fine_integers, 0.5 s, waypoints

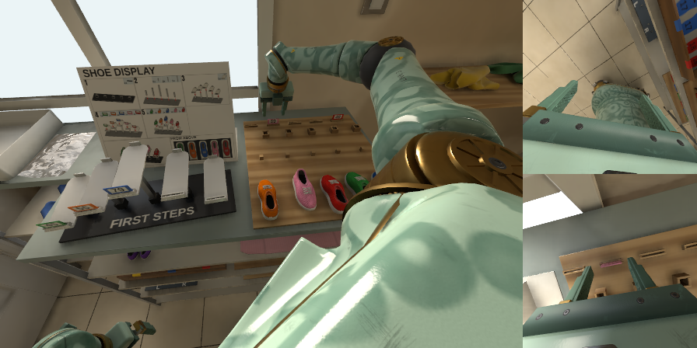R 544 -602 889, 20 -18 -96, -68 -73 0, 62. L 376 166 660, 0 0 -100, 0 -100 0, 110. Base. Head -50 49. Camera 146 -60 1300, 42 -50 -76, -76 -65 0
54437,-60151,88871,28056,-11107,3859,6200,37648,16643,66041,-31414,-1,13,11000,0,0,0,-8660,8575

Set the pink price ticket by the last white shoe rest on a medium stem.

54527,-60161,85227,28054,-11116,3864,6200,37646,16652,66038,-31416,0,6,11000,-13,3,-1,-8657,8575
